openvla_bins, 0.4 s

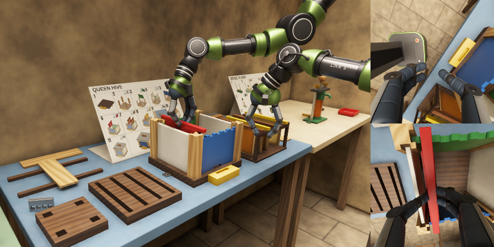R -10 -8 951, 3 93 36, 73 -26 63, 11, tips 0 -14 144, 12 14 146, -12 14 146. L 247 26 888, 1 97 24, -93 -8 36, 24, tips 0 21 145, 12 -20 147, -12 -20 147. Base. Camera 455, 3 -96 -29

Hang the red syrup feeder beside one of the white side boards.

127 131 129 126 128 129 0 128 128 129 128 127 128 128 128 128 128 128 128 128 128 128 49 128 128 128 128 128 128 128 128 128 128 128 128
